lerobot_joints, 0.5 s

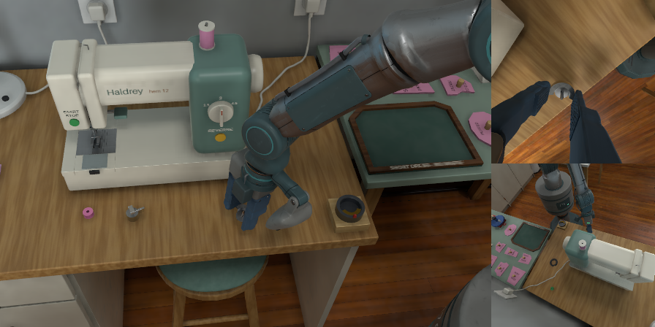R joints 1 34 110 10 31 -73, 564 15 61, 8 9 -99, -90 43 -4, 39. Torso joints 90. Camera 361 474 833, 27 -58 -77, -88 -47 4
{"j1.pos": 0.7, "j2.pos": 34.0, "j3.pos": 110.3, "j4.pos": 9.6, "j5.pos": 31.4, "j6.pos": -73.4, "grip.pos": 44, "t1.pos": 89.8}

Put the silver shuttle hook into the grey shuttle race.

{"j1.pos": 6.6, "j2.pos": 20.4, "j3.pos": 132.0, "j4.pos": 2.1, "j5.pos": 10.3, "j6.pos": -100.7, "grip.pos": 34, "t1.pos": 89.8}
